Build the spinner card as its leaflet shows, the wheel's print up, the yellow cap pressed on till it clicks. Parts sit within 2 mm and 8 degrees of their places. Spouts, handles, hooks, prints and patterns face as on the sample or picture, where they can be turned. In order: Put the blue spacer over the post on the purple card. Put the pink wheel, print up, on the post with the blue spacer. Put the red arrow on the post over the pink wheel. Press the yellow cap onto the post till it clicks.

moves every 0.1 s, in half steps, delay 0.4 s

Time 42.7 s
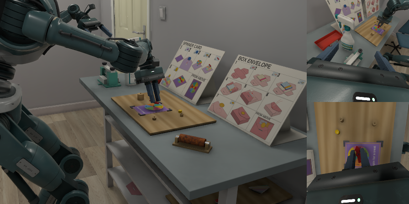C519 R505599544522593470419500441016e481542485 L440550646571554455445502416110e340555641

hold
hold
hold
hold
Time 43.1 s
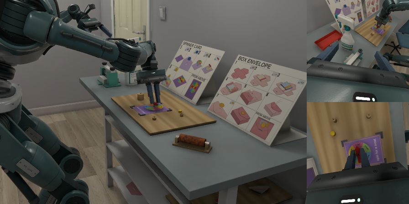C519 R504601546516593466410500457016e480543491 L440550646571554455445502416110e341555641

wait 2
R499502499
R497504497
R497510497
R499514499
R500512500
R499508501
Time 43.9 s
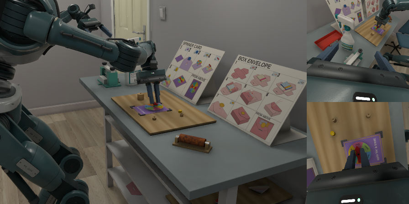C519 R504601546516593466410500457016e480544491 L440550646571554455445502416110e341555641

R499506501
hold
hold
hold
